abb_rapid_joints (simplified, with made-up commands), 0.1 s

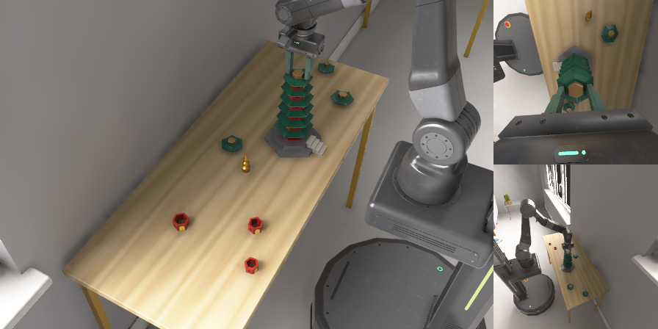R joints 7 27 97 0 56 -95, 470 -117 960, 0 0 -100, 100 -2 0, 43. Torso joints 441. Base. Camera 59 966 1852, 31 -60 -74, -89 -47 0
MoveAbsJ [7.0,26.9,97.3,-0.3,55.8,-95.4], v10, fine, tool0;
g_MoveTo 43.0;
Set_torso [441.4];
Set_base [0.0,0.0,0.0];

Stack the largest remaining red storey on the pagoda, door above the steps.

MoveAbsJ [6.4,25.8,96.8,0.1,57.1,-94.5], v50, fine, tool0;
